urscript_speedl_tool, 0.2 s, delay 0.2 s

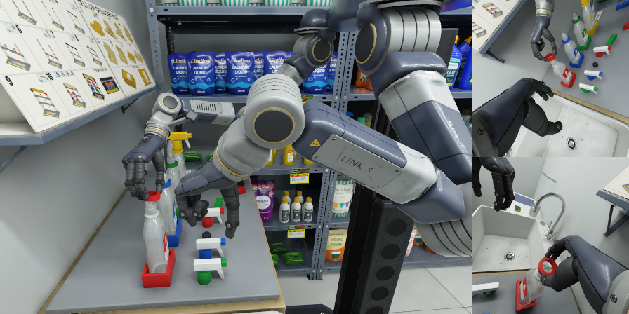R -207 293 537, 10 95 -29, -43 -22 -88, 36, tips 15 20 124, 24 71 125, 6 71 126, -10 42 56, -22 42 51. L -44 262 366, 0 100 0, 84 0 -55, 57, tips 15 -11 125, 24 -83 126, 6 -83 126, -10 -40 66, -21 -39 59. Base. Camera 563, 0 36 93, 100 1 0

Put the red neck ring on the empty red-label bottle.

speedl(in_tool([-0.001, 0.003, 0.000, 0.00, 0.00, 0.00]), a=5) # right
rq_move(198) # right
set_thumb([0.000, 0.000, 0.000]) # right
set_index([0.000, 0.000, 0.000]) # right
set_middle([0.000, 0.000, 0.000]) # right
set_ring([0.000, 0.000, 0.000]) # right
set_little([0.000, 0.000, 0.000]) # right
speedl(in_tool([0.000, 0.000, 0.000, 0.00, 0.00, 0.00]), a=5) # left
rq_move(103) # left
set_thumb([0.000, 0.000, 0.000]) # left
set_index([0.000, 0.000, 0.000]) # left
set_middle([0.000, 0.000, 0.000]) # left
set_ring([0.000, 0.000, 0.000]) # left
set_little([0.000, 0.000, 0.000]) # left
set_base([0.000, 0.000, 0.00])
